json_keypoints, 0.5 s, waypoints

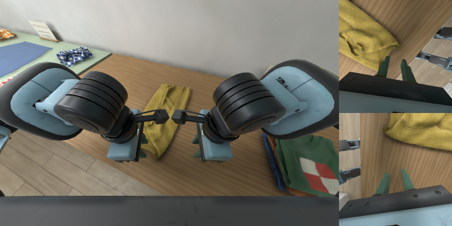R 340 -84 896, 6 13 -99, 100 -1 6, 31. L 339 79 899, 5 -14 -99, -100 0 -5, 31. Base. Head 0 52. Camera 212 -1 1228, 62 0 -79, 0 -100 0
{"right": {"points": [332.6, -99.8, 1015.0, 314.0, -83.6, 894.8, 365.1, -84.0, 897.7]}, "left": {"points": [332.2, 95.5, 1017.2, 312.9, 78.8, 897.2, 364.2, 78.7, 899.9]}, "base": [0.0, 0.0, 0.000], "head": [0.001, 0.906]}

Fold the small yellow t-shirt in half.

{"right": {"points": [332.0, -99.4, 1015.4, 313.4, -83.3, 895.2, 364.5, -83.7, 898.1]}, "left": {"points": [332.9, 95.8, 1017.8, 313.6, 79.0, 897.8, 365.0, 79.0, 900.5]}, "base": [9.1, 58.7, -0.091], "head": [0.004, 0.906]}
